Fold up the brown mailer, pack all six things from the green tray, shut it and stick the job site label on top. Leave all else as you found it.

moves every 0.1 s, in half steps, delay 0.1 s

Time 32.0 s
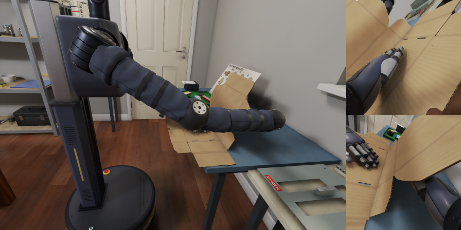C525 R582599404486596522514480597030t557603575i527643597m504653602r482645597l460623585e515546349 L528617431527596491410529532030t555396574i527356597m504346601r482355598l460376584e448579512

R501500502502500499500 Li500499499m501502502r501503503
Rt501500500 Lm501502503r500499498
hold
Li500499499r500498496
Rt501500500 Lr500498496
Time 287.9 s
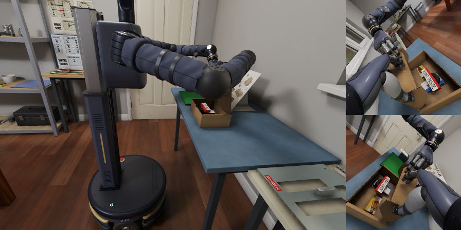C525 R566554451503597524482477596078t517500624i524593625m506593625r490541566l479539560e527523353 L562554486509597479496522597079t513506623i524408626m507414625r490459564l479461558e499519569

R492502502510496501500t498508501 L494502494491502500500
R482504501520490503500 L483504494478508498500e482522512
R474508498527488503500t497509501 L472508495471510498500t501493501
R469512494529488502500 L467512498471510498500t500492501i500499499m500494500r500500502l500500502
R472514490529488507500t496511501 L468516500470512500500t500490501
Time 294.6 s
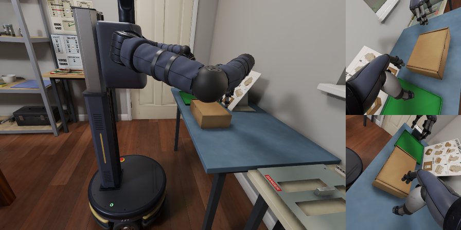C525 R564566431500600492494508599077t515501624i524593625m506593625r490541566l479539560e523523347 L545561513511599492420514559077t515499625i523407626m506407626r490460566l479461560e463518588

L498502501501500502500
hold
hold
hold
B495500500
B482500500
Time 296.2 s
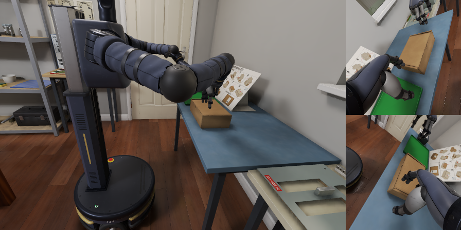C525 R544566428501600491494509599077t515501624i524593625m506593625r490541566l479539560e502523345 L524561511511599492420513559077t515499625i523407626m506407626r490460566l479461560e443518585

hold
hold
hold
hold
R513498499 L494502540502496495500t500498500i500502500m500502500
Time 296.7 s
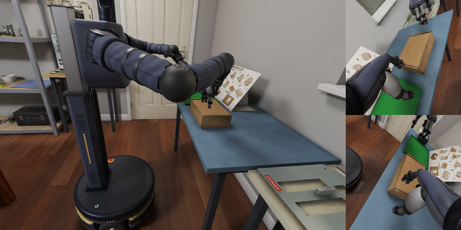C525 R544566428501600491494509599077t515501624i524593625m506593625r490541566l479539560e502523345 L524561511511599492420513559077t515499625i523407626m506407626r490460566l479461560e443518585

R530496497 L492506577504494486500t500490500i500510500m500510500
R536494499 L492506593505492484500t500489500i500511500m500511500
R534494499 L490506593505492484500t500489500i500511500m500512500
R535496497 L491506592504492486500t500490500i500511500m500512500
R537496496 L493506591504492486500t500490500i500512500m500513499
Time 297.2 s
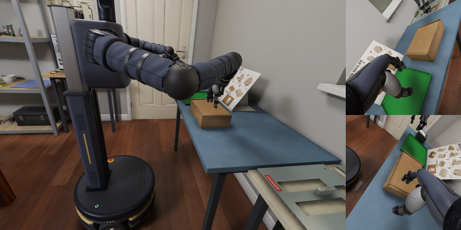C525 R552565427501600491494509599077t515501624i524593625m506593625r490541566l479539560e505522348 L522562532523597497419521554053t515488625i523419626m506419626r490460566l479461560e426513588

R537496496 L493506591506494485500t500491500i500512500m500508500
R536496499 L491508592506494485500t500491500i500506500m500506500
R536496499 L491508592503492485500t500498499i500503499m500503499
R535496497 L491506592503492485500t501485496i499509498m500510497r500499498l500500498
R535496497 L491506592506492485500t500497499i500503499m500502499r499500500l501500500
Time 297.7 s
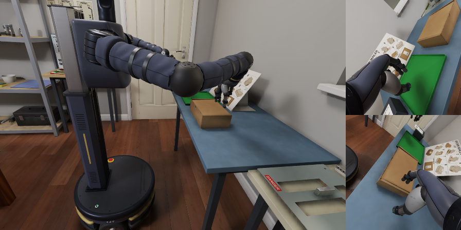C525 R563564426501600491494509599077t515501624i524593625m506593625r490541566l479539560e509522355 L520564560538593503419532549027t515475624i523433625m506433625r490460565l479461560e409506587

R533496498 L494506584506492485500t501488498i500506499m500506499r500500499l500500498
R520496498 L497504552t499505502i501496501m500496501r500500501l500500501
R506498499 L499502519m500497501r500500501
L498500501502500499500
hold
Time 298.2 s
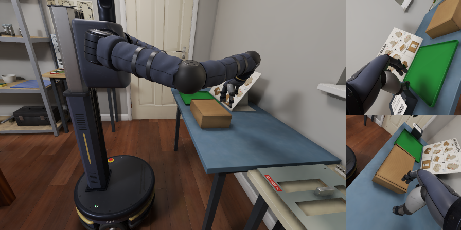C525 R567563426501600491494509599077t515501624i524593625m506593625r490541566l479539560e511521358 L520565572543590506419536547024t515472624i524433625m506433625r490460566l478461560e406505587

R500500500 L499500498
L503498501499500498500
L516484512500492488500
L530466525504484477500
L533458530505482472500
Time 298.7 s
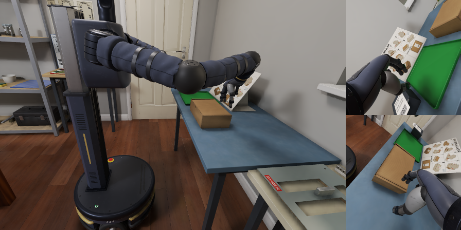C525 R567563426501600491494509599077t515501624i524593625m506593625r490541566l479539560e511521358 L522563574549587509420540544026t515474624i524433625m506433625r490460566l478461560e405505586

L529456532504482470500
L526456534502482471500
L523454533502480471500
L518452533504480470500
L514452533505480472500
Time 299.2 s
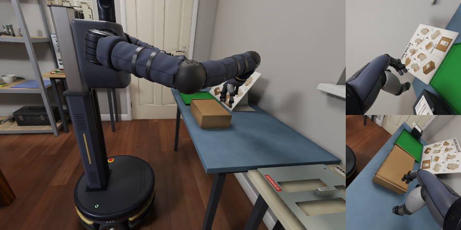C525 R567563426501600491494509599077t515501624i524593625m506593625r490541566l479539560e511521358 L531549583568570522427560531026t515474624i524433625m506433625r490460566l478461560e405505586

L511454537502480471500
L508464539501480472500
L502486545497478474500
L495510549494476476500
L486540549489478476500
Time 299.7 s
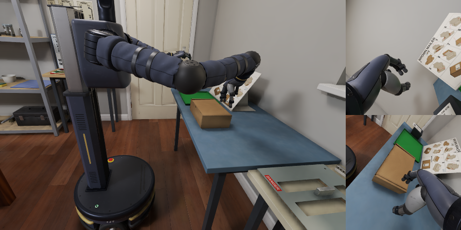C525 R567563426501600491494509599077t515501624i524593625m506593625r490541566l479539560e511521358 L533541595577552537440578518026t515474624i524433625m506433625r490460566l478461560e406506587

L477566549486482478500
L466582542482486480500
L456588531482490480500
L447586520486496478500
L439582509485502476500
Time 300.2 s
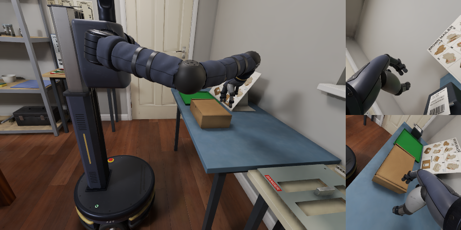C525 R567563426501600491494509599077t515501624i524593625m506593625r490541566l479539560e511521358 L524560606582542540455589498026t515474624i524433625m506433625r490460566l478461560e412510588

L429576496485510476500
L428564490487514480500
L454538491491508487500
hold
L502500499500500500500
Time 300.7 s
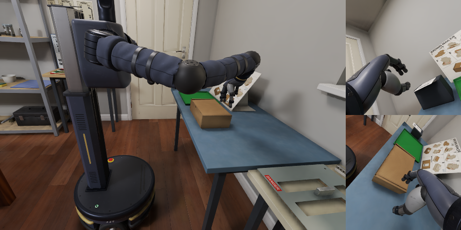C525 R567563426501600491494509599077t515501624i524593625m506593625r490541566l479539560e511521358 L509575605591531529471595490026t515474624i524433625m506433625r490460566l478461560e418517588

hold
L503502501
L519522505
L537542509
L547550511
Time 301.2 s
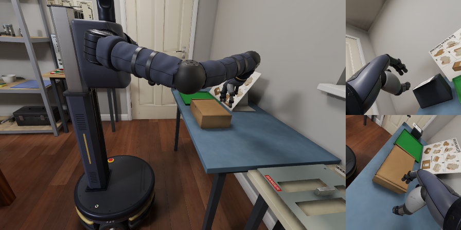C525 R567563426501600491494509599077t515501624i524593625m506593625r490541566l479539560e511521358 L513580606591531529471595490026t515474624i524433625m506433625r490460566l478461560e423522587

L546546509
L540530506
L532514505
L528506505
L530504504
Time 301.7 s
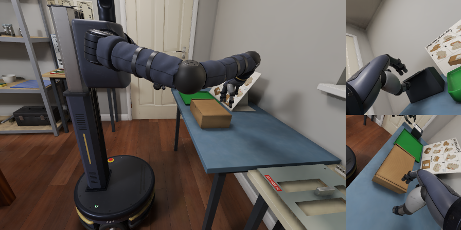C525 R567563426501600491494509599077t515501624i524593625m506593625r490541566l479539560e511521358 L523587607591531529471595490026t515474624i524433625m506433625r490460566l478461560e431529585

L530502504
L527502503
L515500503
hold
hold
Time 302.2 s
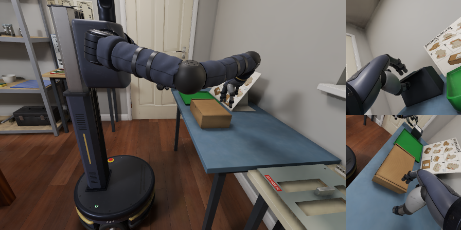C525 R567563426501600491494509599077t515501624i524593625m506593625r490541566l479539560e511521358 L529587608590531529471595490026t515474624i524433625m506433625r490460566l478461560e435532584

Lt500495500i500504500m500504500
Lt500494500
Lt500494500i500505500m500505500
Lt500495500i500505500m500505500
Lt500496500i500505500m500505500
Lt500496500i500505500m500505500
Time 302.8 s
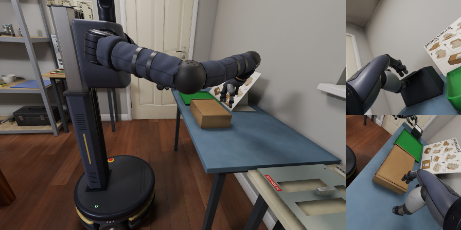C525 R567563426501600491494509599077t515501624i524593625m506593625r490541566l479539560e511521358 L529587608590531529471595490012t515466624i524440625m506440625r490460566l478461560e435532584

Lt500496500i500505500m500505500
Lt500495500i500505500m500505500
Lt500495500i500505500m500505500
Lt500495500i500505500m500505500
Lt500498500i500502500m500501500
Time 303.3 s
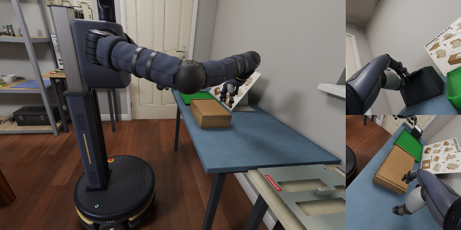C525 R567563426501600491494509599077t515501624i524593625m506593625r490541566l479539560e511521358 L529587608590531529471595490000t515461625i524446626m506446626r490460566l478461560e435532584

Lt500494497i499503498m500502498r500500499l501500499
Lt501489495i498505497m499504497r500500497l501500497
Lt501486494i498506497m499506496
L500500500t501488496r500500497
L500498500m500506497r500500497l501500497
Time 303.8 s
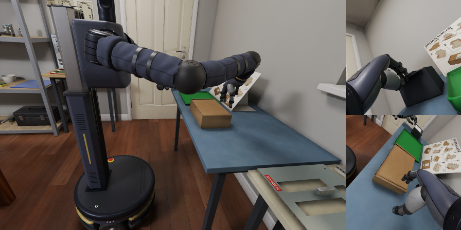C525 R567563426501600491494509599077t515501624i524593625m506593625r490541566l479539560e511521358 L529587608590531529471595490000t515458623i524447625m506447625r490460563l479461557e435532584

L497486499
L495470498r500500497
L490452499i499507498m499507497r500499497l500500498
L486436499
L482434496r500499497l500500498
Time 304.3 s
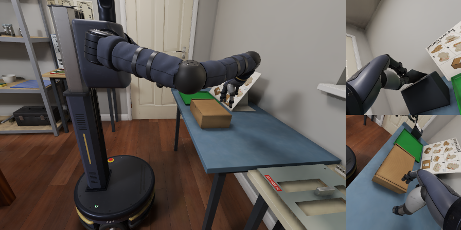C525 R567563426501600491494509599077t515501624i524593625m506593625r490541566l479539560e511521358 L528578608590531530470595490000t515459624i524448625m506447625r490460559l479461554e429525587

L484430495t502487495l500499498
L489432488
L492436473r500499499
L505448443
L517466415499500503500r499498499l500499499
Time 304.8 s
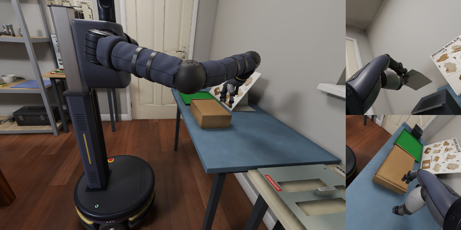C525 R567563426501600491494509599077t515501624i524593625m506593625r490541566l479539560e511521358 L525562604590531530470595490000t515459624i524448625m506447625r490459557l479460552e419516588

L527480400
L530488397499502503500
L530492397499502503500
L530490397501500502500e538520499
L530490397501500502500e546524497
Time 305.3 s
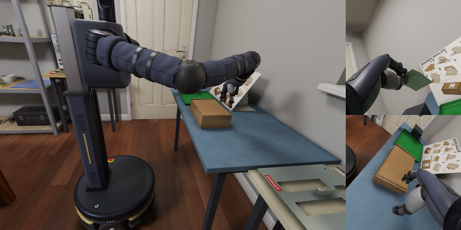C525 R567563426501600491494509599077t515501624i524593625m506593625r490541566l479539560e511521358 L532557576589534529468594489000t515459624i524448625m506447625r490457556l478459551e422517588

L530492397499502503500e553528493
L529494395499502503500e560532489
L527492396499500503500
L525496397500500504500
L524498395
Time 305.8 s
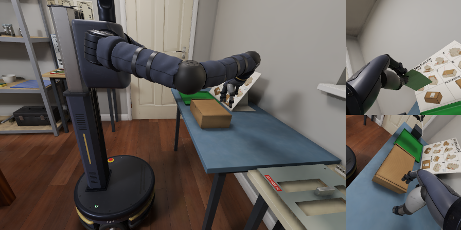C525 R567563426501600491494509599077t515501624i524593625m506593625r490541566l479539560e511521358 L540555544588537529464593490000t515459624i524448625m506447625r490457556l478459551e441527584

L523500393499500503500
L522502394499500503500e582542455
L519506394499500503500e581542448
L517506395499500503500e578544439
L514508394499500503500e573544434
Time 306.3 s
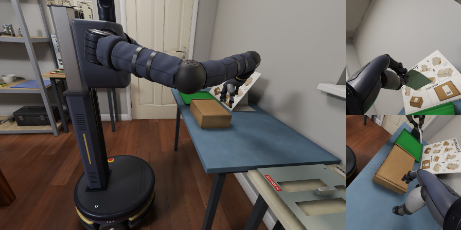C525 R567563426501600491494509599077t515501624i524593625m506593625r490541566l479539560e511521358 L545556518587539529462592489000t515459624i524448625m506447625r490457556l478459551e459537574

L514508394e569542427
L514510394499500503500e565540419
L514510394500500504500e556540414
L514510394500502504500e538552408
L514510394e528554407
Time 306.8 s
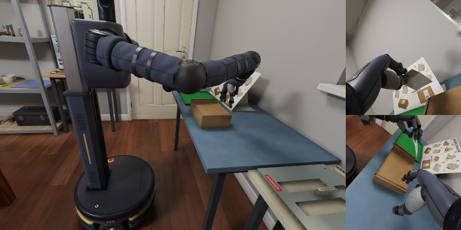C525 R568563426501600491494509599077t515501624i524593625m506593625r490541566l479539560e511521358 L550559486586542529459591489000t515459624i524448625m506447625r490457556l478459551e479552548

L514508394499500503500e520552400
L514508401499500503500e516540404
L507504439
L501502481
hold
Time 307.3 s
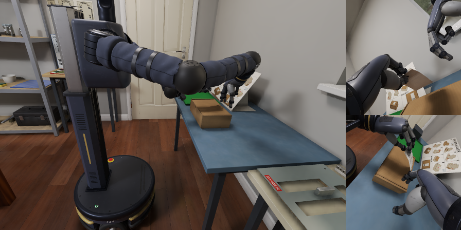C525 R568563426501600491494509599077t515501624i524593625m506593625r490541566l479539560e511521358 L552561466585544529458590489000t515459624i524448625m506447625r490457556l478459551e483561529

L499500503
R504500503 L500500500t502488495i498507497m500505498
R518500513497500499500 L500506500499500503500
R533500527493500499500 L501514502500500504500
R535504538493500499500 L500520504498500505500
